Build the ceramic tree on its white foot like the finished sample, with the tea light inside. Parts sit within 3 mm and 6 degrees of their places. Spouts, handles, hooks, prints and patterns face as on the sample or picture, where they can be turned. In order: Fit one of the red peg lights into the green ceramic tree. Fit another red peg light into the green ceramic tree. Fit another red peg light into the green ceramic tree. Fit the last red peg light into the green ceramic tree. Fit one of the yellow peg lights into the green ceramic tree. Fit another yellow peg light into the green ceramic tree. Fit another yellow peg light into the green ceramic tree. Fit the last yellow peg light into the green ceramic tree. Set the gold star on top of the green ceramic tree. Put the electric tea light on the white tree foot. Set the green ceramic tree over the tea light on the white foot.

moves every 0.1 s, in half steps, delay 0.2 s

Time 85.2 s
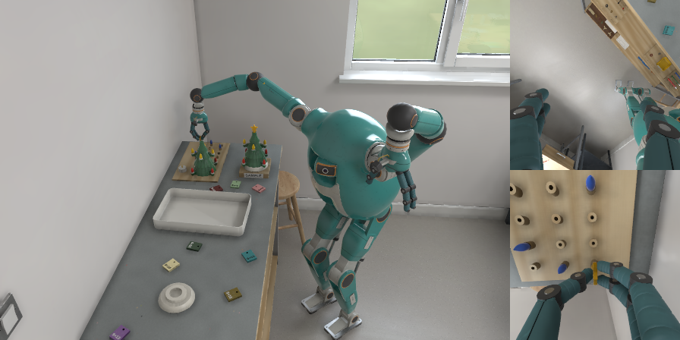C533 R423778761497600501401497510003t500490646i512510646m488510647e498703760 L590685504499600500446499584126t500575645i512426647m488426647e632663554

R506454454500464500500
R507462450498462500500
R509468451498462500500
R509470453500464500500
R506472454500464500500
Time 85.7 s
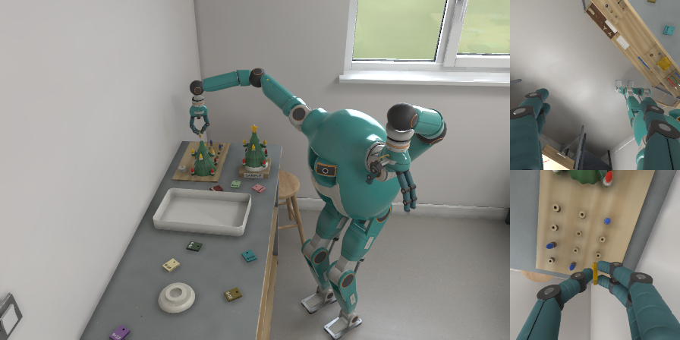C533 R425764749497600499403496475003t500490646i512510646m488510647e501698761 L590685504499600500446499584126t500575645i512426647m488426647e632663554

R508474455500462498500
R508474455500462500500
R506476456498464500500
R508476457498464500500
R508476455500462500500
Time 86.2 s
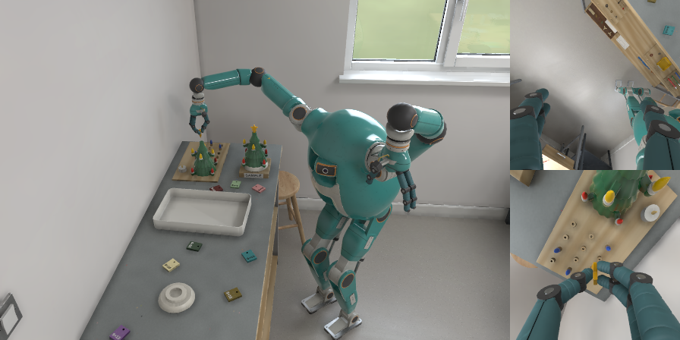C533 R427757738497600498416496446003t500490646i512510646m488510647e501698760 L590685504499600500446499584126t500575645i512426647m488426647e632663554

R508476455500462498500
R506474454500464498500
R506474454500464500500
R508474455498464500500
R509474453498464500500
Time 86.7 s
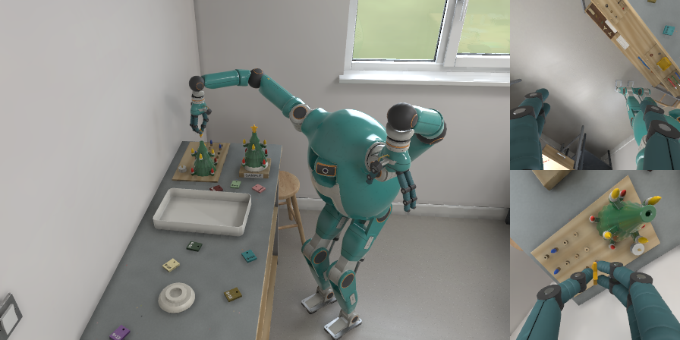C533 R429749724498600497442497418003t500490646i512510646m488510647e497699758 L590685504499600500446499584126t500575645i512426647m488426647e632663554

R508472449500462500500e481502482
R508470447500462500500
R509464443500464500500
R509468443500466498500
R507472452500474500500
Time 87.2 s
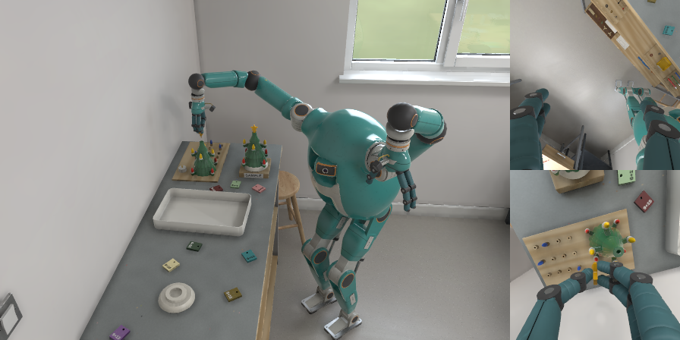C533 R432741711499600496475496403003t500490646i512510646m488510647e492701753 L590685504499600500446499584126t500575645i512426647m488426647e632663554

R504482468500484500500
R503490486
R501498496
hold
hold
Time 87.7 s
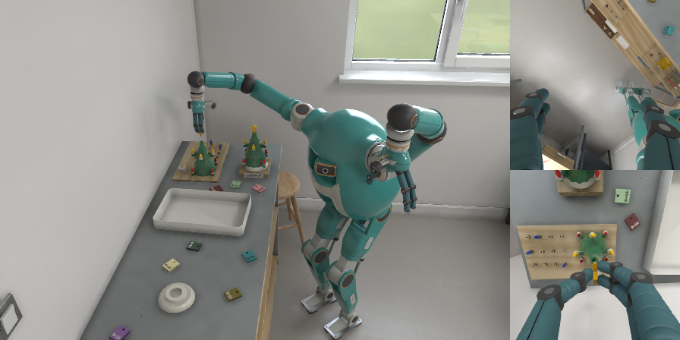C533 R433736701500600496491496400003t500490646i512510646m488510647e488701749 L590685504499600500446499584126t500575645i512426647m488426647e632663554

R500502500
R500506500
R498508500
R498510502500502500500
R500512502
R500512500
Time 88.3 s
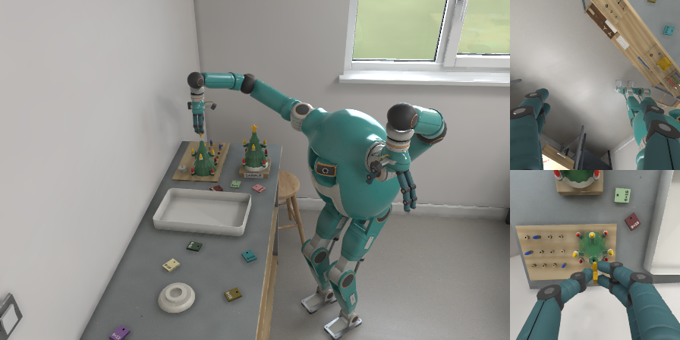C533 R433737701500600496491496401003t500490646i512510646m488510647e488702749 L590685504499600500446499584126t500575645i512426647m488426647e632663554

R500510500500502500500
R498510500
R498510500
R500510500
R500510500
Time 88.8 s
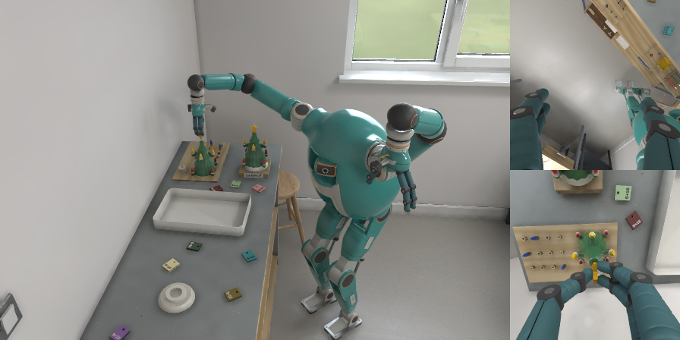C533 R433740701500600496489496401003t500490646i512510646m488510647e488702750 L590685504499600500446499584126t500575645i512426647m488426647e632663554

R500510500
R500512500
R500512500
R500510500
R500508500
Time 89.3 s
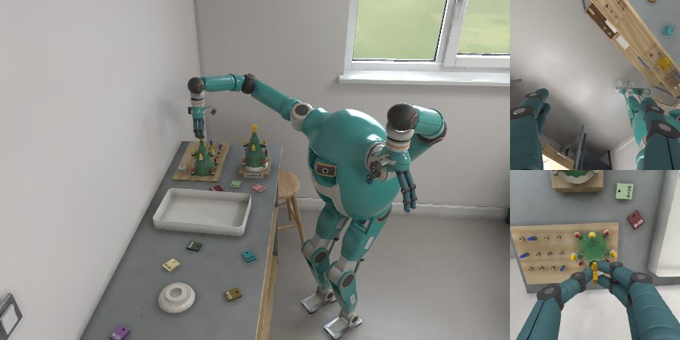C533 R433743701500600496490496401003t500490646i512510646m488510647e489702751 L590685504499600500446499584126t500575645i512426647m488426647e632663554

R500506500
hold
hold
Rt500502499i500499500m500499500
Rt500500501i500499500m500500501
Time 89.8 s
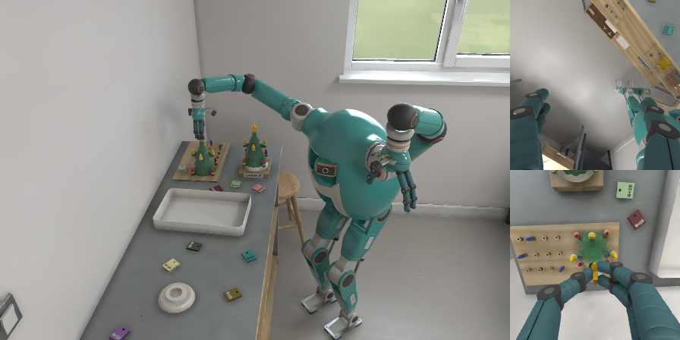C533 R433744701500600496489496401003t500490646i512510646m488509647e489702751 L590685504499600500446499584126t500575645i512426647m488426647e632663554

Rt500498500i500502500m500502500
Rt500497500i500503500m500503500
Rt500496499i500504499m500504499
Rt500495500i500505500m500505500
Rt500496500i500502500
Rm500502500
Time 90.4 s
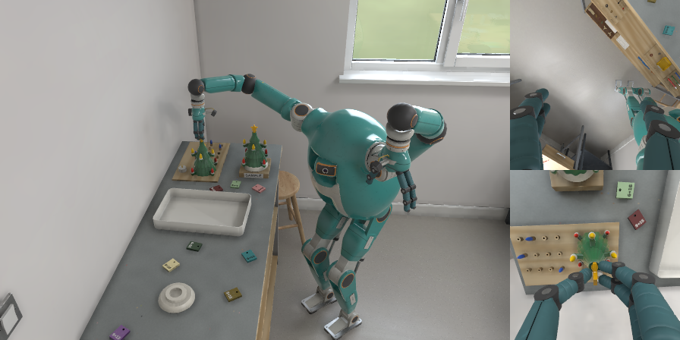C533 R433745701500600496489496401011t500486646i512514646m488514647e489703751 L590685504499600500446499584126t500575645i512426647m488426647e632663554

R500494500
R500484500
R498474500500502500500
R498472502
R487482504500502500500
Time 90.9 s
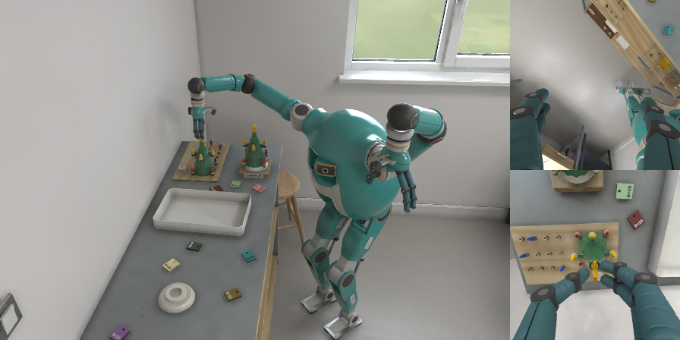C533 R433741701500600496489496401015t500483646i512515646m488515647e488702750 L590685504499600500446499584126t500575645i512426647m488426647e632663554

R470500509500506500500
R453526510502512500500t500492500i500508501m500508500
R444552506502520500500t500484500i500517501m500516500
R443570500502526500500t500483500i500518500m500517500
R450580493502528500500
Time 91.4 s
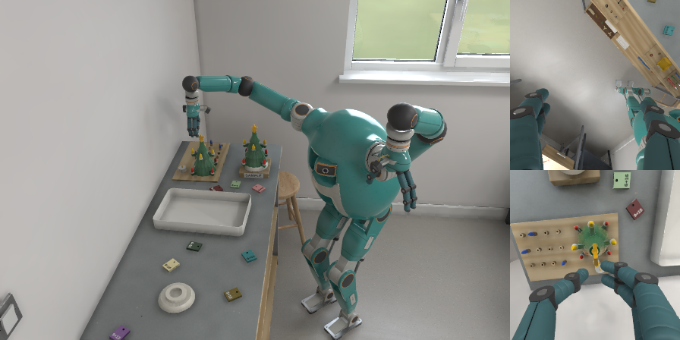C533 R423745703500600497479497402028t500477646i512521647m488521647e484705745 L590685504499600500446499584126t500575645i512426647m488426647e632663554

R455586490504530501500e477524471
R457588490504530501500
R461584491502526500500
R466578496502522500500m500501500
R472558499502516502500
